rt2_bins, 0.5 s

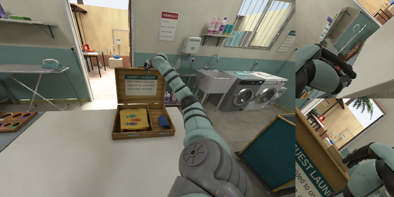R 585 -631 1217, 45 -30 -84, 77 -35 53, 65, tips 13 0 105, 17 79 107, 3 78 105. L 384 249 914, 56 -10 -82, -81 15 -57, 0, tips 11 -41 100, 21 -40 103, 2 -39 105. Base. Head -49 29. Camera 100 -69 1427, 53 -66 -53, -75 -66 7

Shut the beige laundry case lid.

0 173 109 138 130 102 93 51 128 130 128 128 127 128 128 126 128 128 128 128 128 128 128 255 128 128 128 128 128 128 128 128 128 128 128 128 128 128
